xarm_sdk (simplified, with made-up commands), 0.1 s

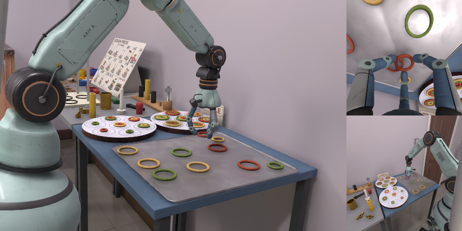R 500 -50 67, 0 0 -100, 21 98 0, 44, tips 0 -29 146, 26 15 146, -26 15 146. Base. Camera -294 -832 419, 62 74 -26, 78 -63 5
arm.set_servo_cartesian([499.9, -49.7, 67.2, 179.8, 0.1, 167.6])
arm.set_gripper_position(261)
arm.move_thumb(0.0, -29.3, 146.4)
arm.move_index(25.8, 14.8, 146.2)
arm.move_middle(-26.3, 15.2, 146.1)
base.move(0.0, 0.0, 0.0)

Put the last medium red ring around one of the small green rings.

arm.set_servo_cartesian([470.2, -2.3, 67.2, 179.6, -0.2, 167.7])
arm.set_gripper_position(171)
arm.move_thumb(0.0, -26.4, 145.5)
arm.move_index(21.4, 12.1, 145.3)
arm.move_middle(-21.9, 12.7, 145.2)
